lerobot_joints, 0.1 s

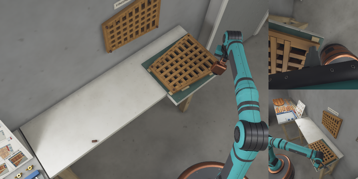R joints 48 13 89 0 78 -161, 546 -546 51, 0 0 -100, -92 -39 0, 0. Camera 268 433 1419, 33 -32 -89, -70 -71 -1
{"j1.pos": 48.5, "j2.pos": 13.5, "j3.pos": 88.6, "j4.pos": 0.2, "j5.pos": 77.8, "j6.pos": -161.4, "grip.pos": 0}

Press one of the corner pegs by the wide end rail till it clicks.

{"j1.pos": 48.4, "j2.pos": 13.3, "j3.pos": 87.8, "j4.pos": 0.1, "j5.pos": 78.8, "j6.pos": -161.1, "grip.pos": 0}
